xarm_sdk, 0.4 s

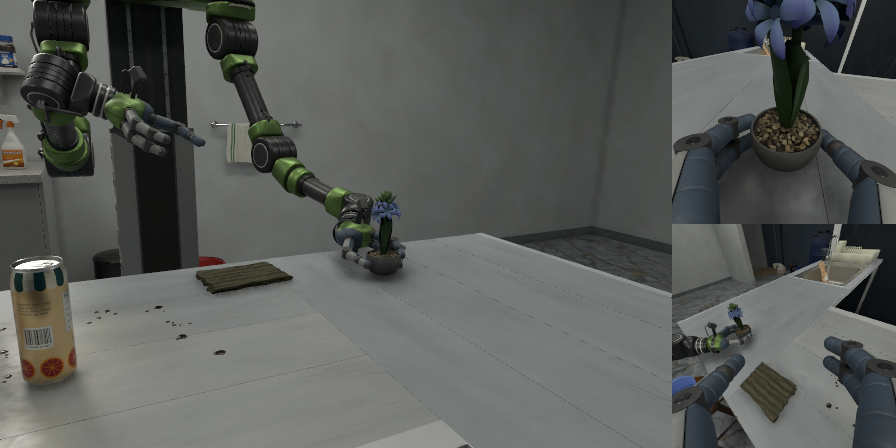R 702 -43 267, 64 64 -42, 71 -71 0, 86, tips 0 -52 145, 12 51 147, -12 51 147. L 796 330 31, 97 5 -24, 5 -100 0, 63, tips 0 43 145, 12 -38 147, -12 -36 146. Camera 1604 -184 324, -87 44 -22, 44 90 2
right.set_servo_cartesian([702.4, -42.6, 266.6, 179.4, -65.0, 45.4])
right.set_gripper_position(581)
right.move_thumb(0.0, -52.2, 145.2)
right.move_index(11.5, 51.3, 146.8)
right.move_middle(-11.5, 50.8, 146.7)
left.set_servo_cartesian([795.9, 329.5, 30.9, -179.9, -76.0, 2.8])
left.set_gripper_position(422)
left.move_thumb(0.0, 42.5, 145.0)
left.move_index(11.5, -37.8, 146.8)
left.move_middle(-11.5, -36.4, 146.5)

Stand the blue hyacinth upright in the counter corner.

right.set_servo_cartesian([702.1, -42.4, 266.7, 179.4, -65.0, 45.4])
right.set_gripper_position(584)
right.move_thumb(0.0, -53.0, 145.2)
right.move_index(11.5, 51.7, 146.8)
right.move_middle(-11.5, 50.9, 146.8)
left.set_servo_cartesian([795.3, 329.9, 23.7, -179.7, -76.0, 4.7])
left.set_gripper_position(323)
left.move_thumb(0.0, 31.4, 143.8)
left.move_index(11.5, -27.4, 145.7)
left.move_middle(-11.5, -27.0, 145.4)
